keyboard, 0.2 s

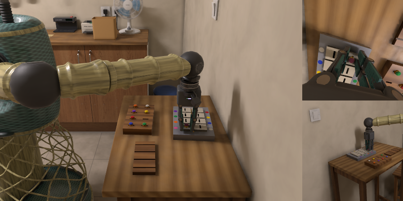R 130 519 847, 0 100 0, -100 0 7, 26. Camera 571, 0 45 89, 100 0 0

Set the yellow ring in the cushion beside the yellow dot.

> a3 r18 w3 q1 z4
